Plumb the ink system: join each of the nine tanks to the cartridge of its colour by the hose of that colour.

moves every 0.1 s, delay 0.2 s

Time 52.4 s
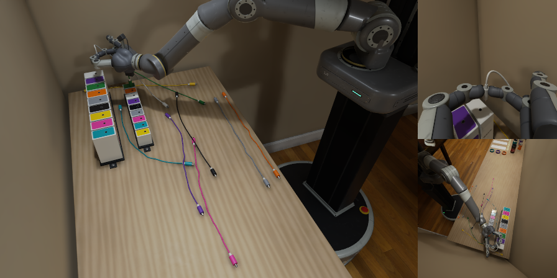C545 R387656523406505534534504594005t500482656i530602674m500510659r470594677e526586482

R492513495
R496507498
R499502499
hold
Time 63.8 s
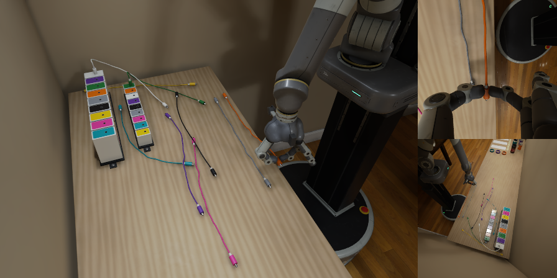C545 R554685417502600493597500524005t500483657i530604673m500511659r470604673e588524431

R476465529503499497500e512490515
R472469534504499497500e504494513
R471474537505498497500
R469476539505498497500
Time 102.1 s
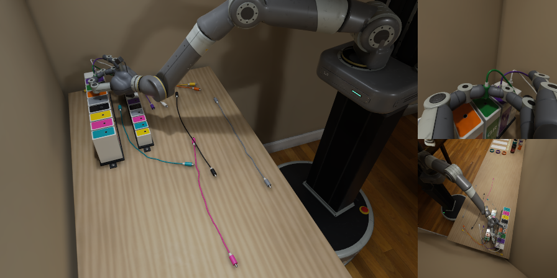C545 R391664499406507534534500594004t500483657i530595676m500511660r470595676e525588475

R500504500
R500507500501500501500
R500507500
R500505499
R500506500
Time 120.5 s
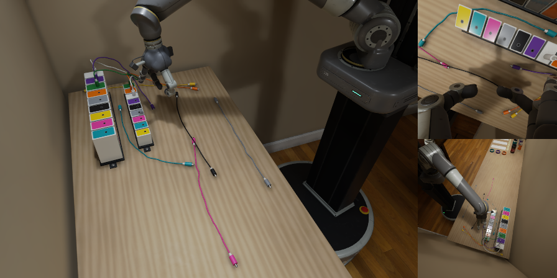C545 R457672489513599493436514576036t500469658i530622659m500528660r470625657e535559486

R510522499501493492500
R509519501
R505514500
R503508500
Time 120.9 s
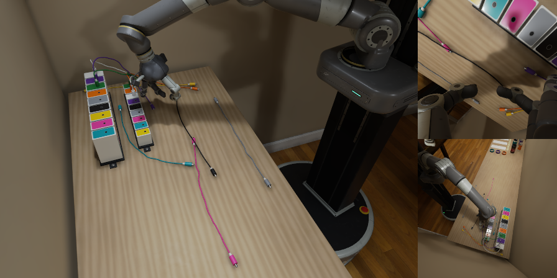C545 R461680489534594500427526563036t500469658i530622659m500528660r470625657e528576483

hold
hold
hold
R501512500
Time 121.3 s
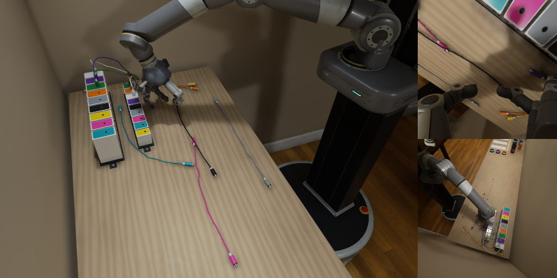C545 R462684489534594501427526563036t500469658i530622659m500528660r470625657e528577483

R502524500
R501524500
R501515501
R507507504
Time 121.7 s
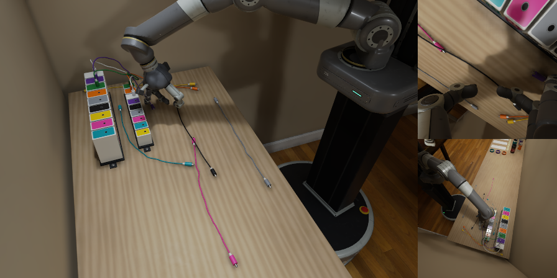C545 R462687489534594501427526563036t500469658i530622659m500528660r470625657e527580483

R514503507
R519500511e507479511
R522499513i500502498
R521499515i500504497
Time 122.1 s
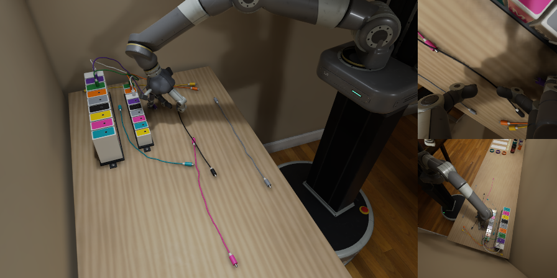C545 R466693490534594501427526563036t500469658i530622659m500528660r470625657e527579484

R518499514
R512500510i500502498
R507498507
R502489502
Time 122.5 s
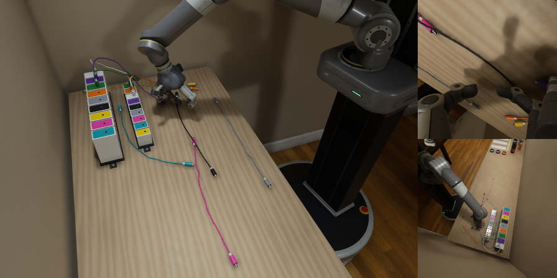C545 R474693496534594501427526563036t500469658i530624658m500528660r470625657e531570489

R498480497
R498478497
R500483499
R500490500
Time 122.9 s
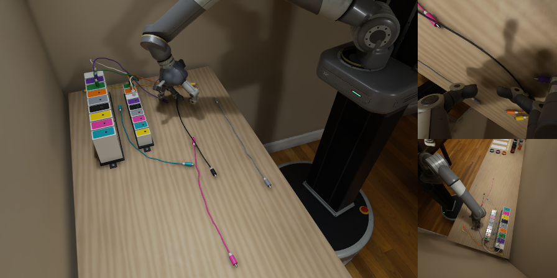C545 R476690498534594501427526563036t500469658i530625657m500528660r470625657e532566489

hold
hold
hold
R496495503502506501500
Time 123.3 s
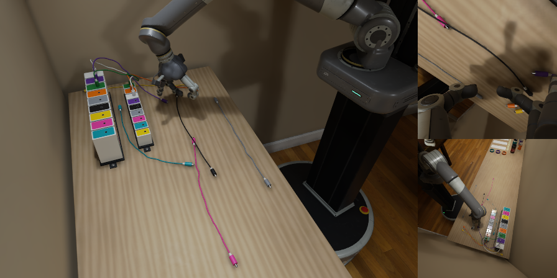C545 R476684498534594501426526563036t500469658i530625657m500528660r470625657e534564488

R491490506503513502500
R490491507503516503500
R492495507504517503500
R492498506504517503500
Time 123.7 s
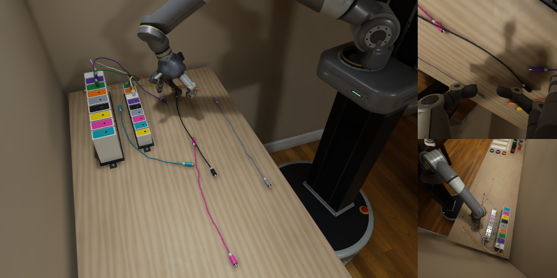C545 R474682499533595500433524570036t500469658i530625657m500528660r470625657e534563488

R492500505504517504500
R493501505504517504500
R493501505503517503500
R493501505503517503500
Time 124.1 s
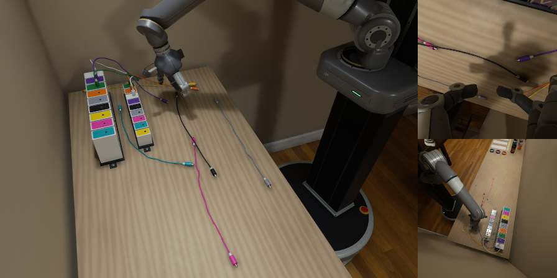C545 R470681501528596497452516587036t500469658i530625657m500528660r470625657e534563488

R493501506503516503500
R493501505503517503500
R493501505502517503500e500500504
R493501505502517503500e500500504
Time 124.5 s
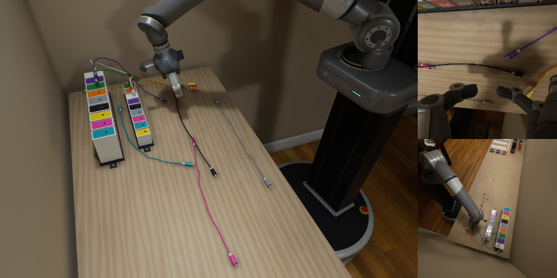C545 R467681504522597496476510597036t500469658i530625657m500528660r470625657e534563488

R493502505502517503500e500500501
R494502505503517503500e499500499
R494502505503517503500
R493502504503517503500
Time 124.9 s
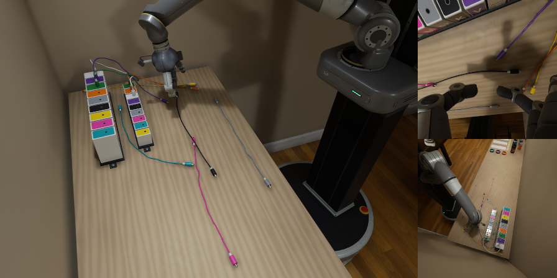C545 R463682506517598494502506600036t500469658i530625657m500528660r470625657e534563489

R493502505503517503500
R493503505503517503500
R492505505502516503500
R489509507502515503500
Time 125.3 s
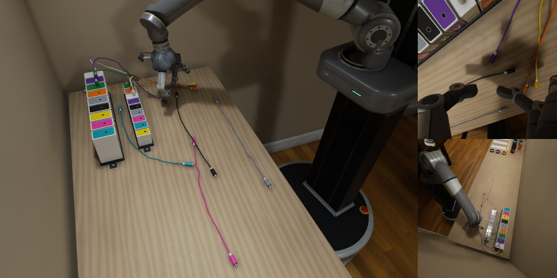C545 R460683508512599494526503597036t500469658i530625657m500528660r470625657e533563488

R487513510502513502500
R486519510502507501500
R486523509501502501500
R489520507
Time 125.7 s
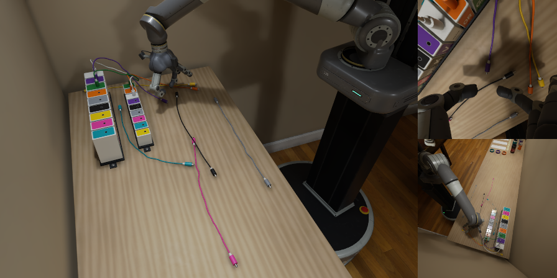C545 R455687511507600495550501587036t500469658i530625657m500528660r470625657e532568488

R494513505
R498506502
hold
hold
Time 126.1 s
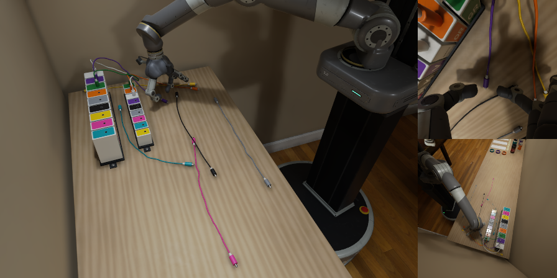C545 R450695514506600496552500586036t500469658i530625657m500528660r470625657e528578490

hold
R499507500500498500500t500505500m500495500
R498515500500496500500
R498517500500497500500m500495500
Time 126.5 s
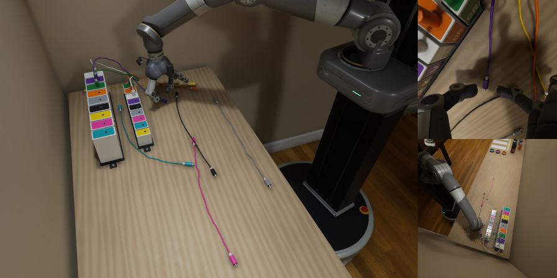C545 R450696514506600496551500586035t500469658i530625657m500528660r470625657e528579490

R499513500500498500500t500503500m500495500
R500508500t500503500m500495500
R500505500t500503500m500495500
Rt500504500m500495500
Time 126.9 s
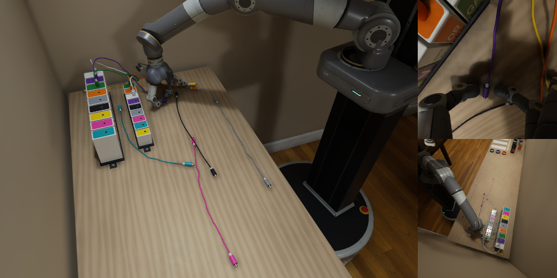C545 R450702514506600496548500588025t500474658i530625657m500522660r470625657e527584490

R500502500t500504500m500495500
Rt500504500m500495500
Rt500504500m500495500
Rt500504500m500495500
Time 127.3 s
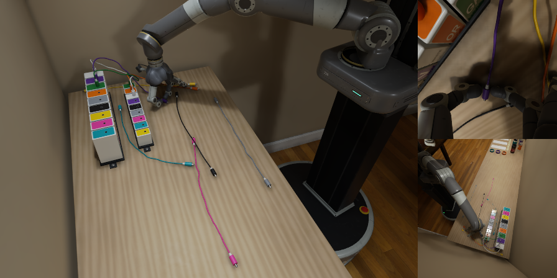C545 R449703514506600496548500588014t500478658i530625657m500515660r470625657e527585491

R501502500t500503499i500499501m500495498
R501503500t500512494i500494505m500481489r500496503
R501502500t500519488i500493506m500470478r500493506
R501497500t500522487i500493506m500467475r500493506
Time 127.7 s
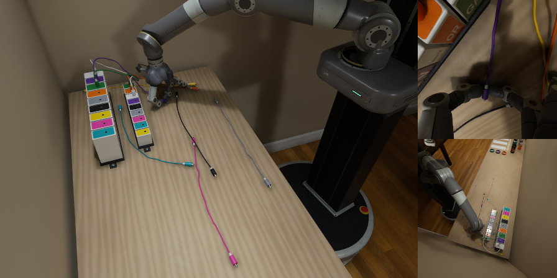C545 R449703515506600496548500588008t500481658i530624657m500512660r470625657e527585491

R500490499t500522486i500492506r500492506
R500478499i500492506r500492506
R500471500t500522486i500492506m500468475r500492506
R500479500i500492505r500492505
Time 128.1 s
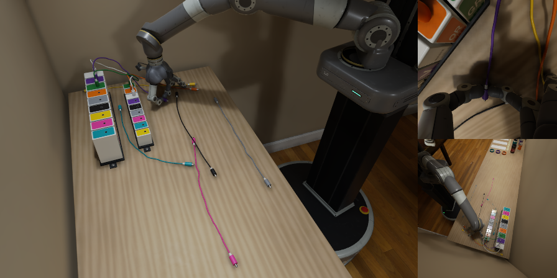C545 R450700514506600497548500588005t500482657i530616664m500510659r470616664e527584490

Ri500492505r500492505
Ri500492505m500467475r500492505
Ri500492505r500492505
Ri500492504r500492504
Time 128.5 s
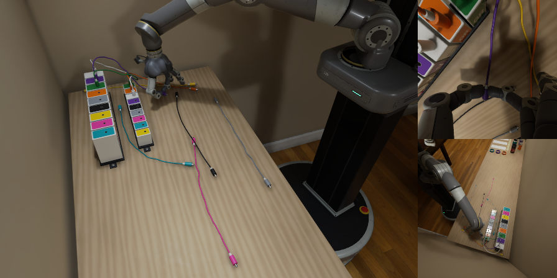C545 R450693514506600496548500588005t500482657i530607670m500510659r470607670e528578490

R500498500500500501500
R500490500501500504500
R501481500502500507500i500496501r500496501
R502479499503500510500
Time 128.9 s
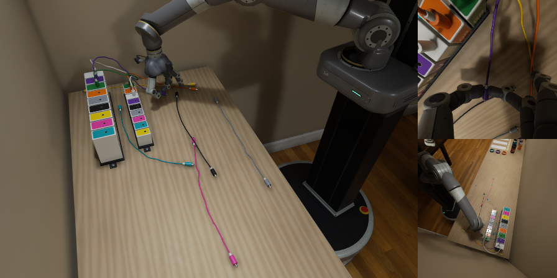C545 R449693515505600497548501588005t500483657i530598675m500511659r470598675e529578490

R502484499504499512500
R501487499504499513500e517465497
R500487498504500514500e517468499
R500487498504500514500
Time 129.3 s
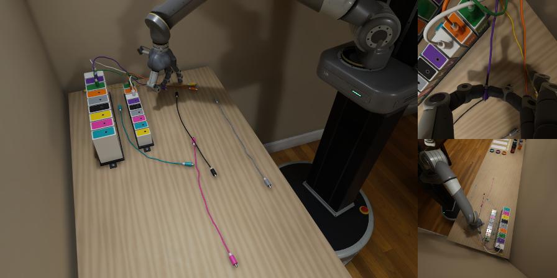C545 R450685514489599501546504589005t500483657i530594676m500511659r470594676e534563487

R500487498504500514500
R500488498504500514500
R499488498504500514500
R498488497504501514500
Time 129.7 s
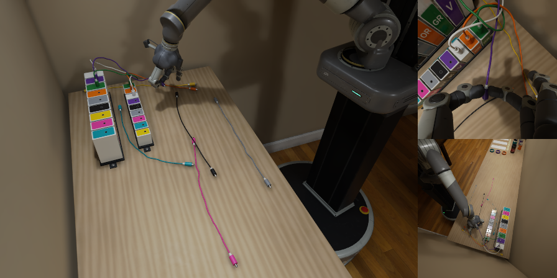C545 R449679514468594507545509589005t500483657i530594676m500511659r470594676e541550486

R497487495504501514500
R495485493505502514500
R493484492505503515500
R490485489506502515500
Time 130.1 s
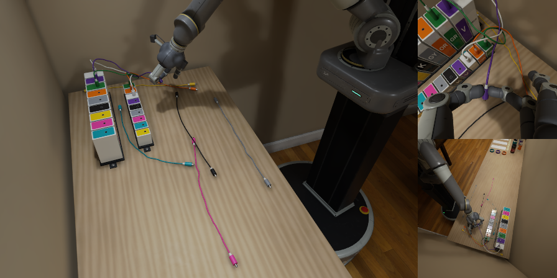C545 R448673512449585513544513589005t500483657i530594676m500511659r470594676e547542487

R488486488507501515500
R487489488508499515500
R488492489509499514500
R489494490508499514500
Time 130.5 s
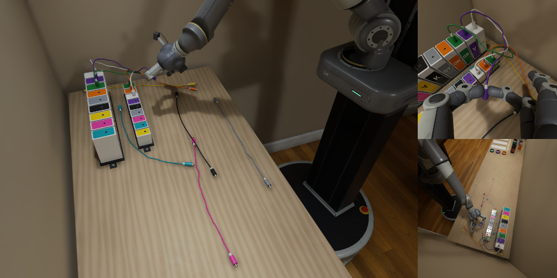C545 R443667507431570521542515589005t500483657i530594676m500511659r470594676e549539481

R489496491508498514500
R490499493508499514500
R490500492508499515500
R489503492508499515500
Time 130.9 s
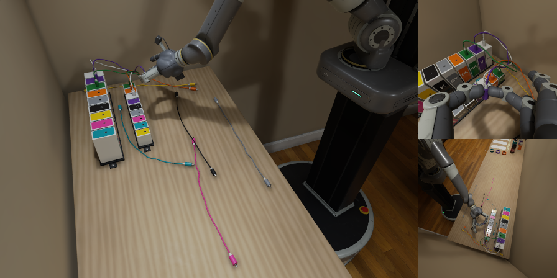C545 R437664503418551527537512592005t500483657i530594676m500511659r470594676e545543477

R489505493509500514500
R488508494509500514500
R487511495509500515500
R486517495511500513500
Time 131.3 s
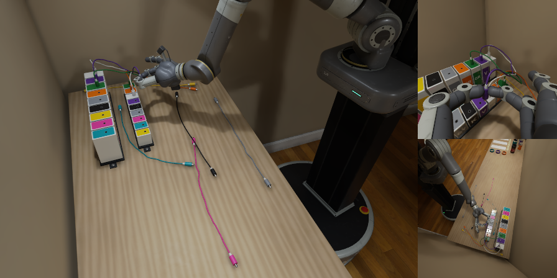C545 R432665500409529531534508594005t500483657i530594676m500511659r470594676e538554473

R486522494512501509500
R490523495508501505500
R494521497504500501500
R497516500
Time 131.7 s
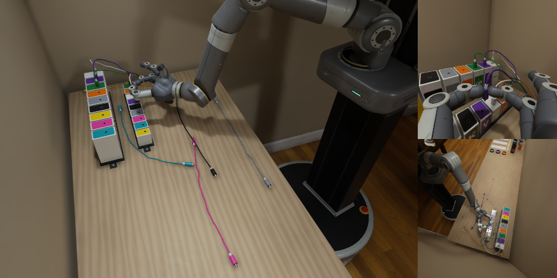C545 R426672498406509534534499594005t500483657i530594676m500511659r470594676e529573469

R498512500501500500500
R499507500
hold
hold
